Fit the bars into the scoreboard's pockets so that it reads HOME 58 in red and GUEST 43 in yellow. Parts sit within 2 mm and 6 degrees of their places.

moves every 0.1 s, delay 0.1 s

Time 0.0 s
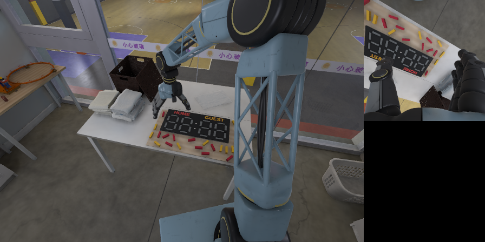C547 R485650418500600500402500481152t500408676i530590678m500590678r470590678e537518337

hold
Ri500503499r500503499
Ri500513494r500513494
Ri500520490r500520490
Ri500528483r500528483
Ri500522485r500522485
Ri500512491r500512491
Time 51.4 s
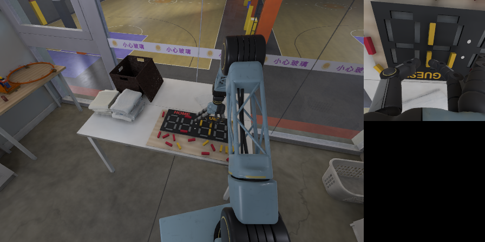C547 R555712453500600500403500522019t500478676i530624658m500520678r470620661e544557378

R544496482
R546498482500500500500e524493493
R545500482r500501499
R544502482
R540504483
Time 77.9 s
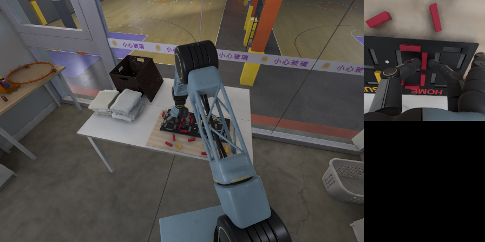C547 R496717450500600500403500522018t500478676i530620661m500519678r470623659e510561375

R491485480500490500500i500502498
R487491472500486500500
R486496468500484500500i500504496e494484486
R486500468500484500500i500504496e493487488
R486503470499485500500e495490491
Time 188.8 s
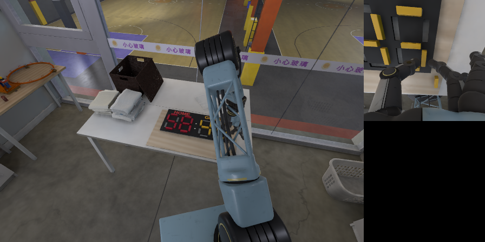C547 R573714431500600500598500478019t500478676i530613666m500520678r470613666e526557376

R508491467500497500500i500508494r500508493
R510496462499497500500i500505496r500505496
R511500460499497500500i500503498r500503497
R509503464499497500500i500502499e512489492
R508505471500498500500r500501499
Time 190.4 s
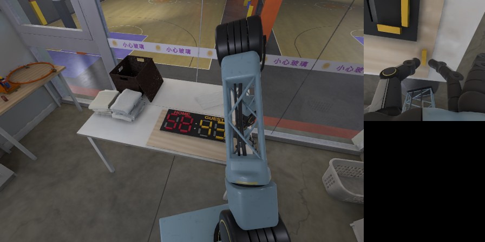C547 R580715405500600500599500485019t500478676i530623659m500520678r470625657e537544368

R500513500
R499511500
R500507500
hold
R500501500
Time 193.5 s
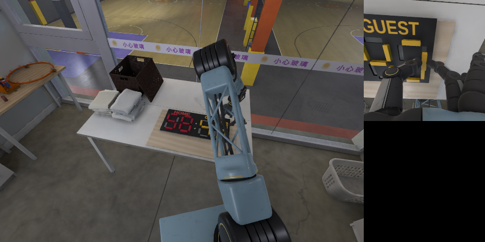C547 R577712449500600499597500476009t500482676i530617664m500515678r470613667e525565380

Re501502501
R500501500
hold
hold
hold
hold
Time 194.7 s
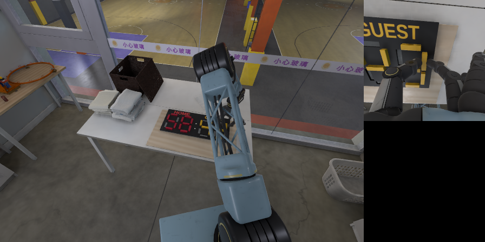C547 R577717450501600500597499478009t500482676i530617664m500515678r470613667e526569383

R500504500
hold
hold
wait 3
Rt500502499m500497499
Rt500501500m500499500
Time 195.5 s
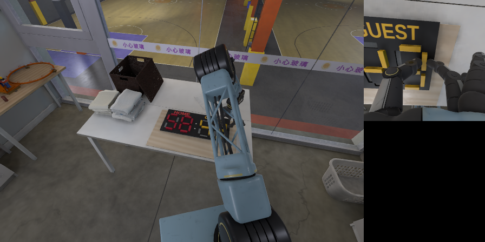C547 R577719450500600500597500478009t500482676i530617664m500515678r470613667e526570383

Rt500499500m500501500
hold
Rt500498500m500501500
Rt500498500m500501500
Rt500496500m500503499
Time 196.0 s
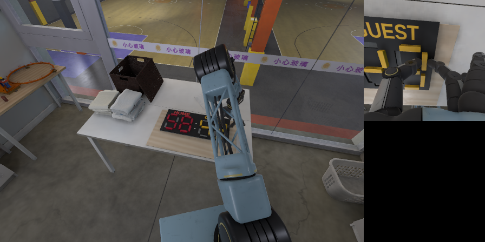C547 R577719450501600500597500478012t500482676i530617664m500517679r470613667e526570383

Rt500495500
Rm500502500
Rt500496500
R500496500t500495500m500502500
R500488500m500501500
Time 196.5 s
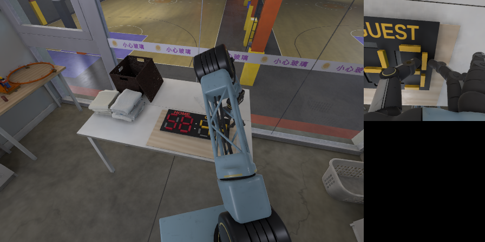C547 R577719450501600500597499478019t500477676i530617664m500520678r470613667e526570383

R500478497t500499500i500503498r500504497
R501470493t500502500i500505496r500508494
R502467491t500498500i500505495m500505500r500509493
R502466489t500494500i500505496m500508500r500507494
R502467491t500490500i500505496m500511500r500504496
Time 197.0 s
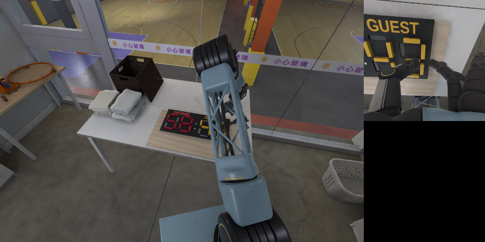C547 R578705447501600500597499477025t500474676i530620661m500523678r470621661e525561378

R501467495t500489500m500512500r500503497
R501467498t500488500m500512500r500505496
R500467500t500488500m500512500r500503497
R499474500t500488500m500511500r500504496
R500488501t500488500m500511500r500502498
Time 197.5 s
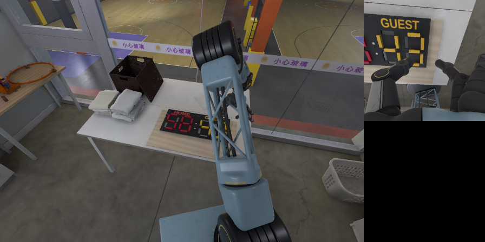C547 R578687445501600501597499478058t500459676i530625657m500540678r470623658e524549370

Rt500490500m500509500
hold
hold
hold
hold
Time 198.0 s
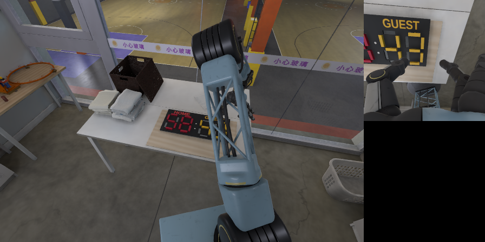C547 R578685445501600500597499478079t500448676i530625657m500550678r470625656e523548369

hold
hold
hold
hold
hold
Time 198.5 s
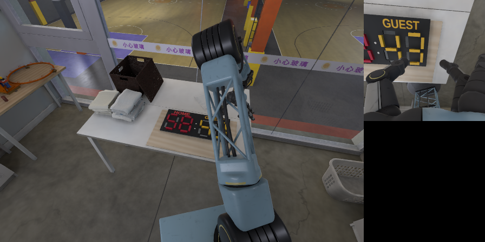C547 R578685445501600500597499478079t500448676i530625657m500550678r470625656e523548369

done
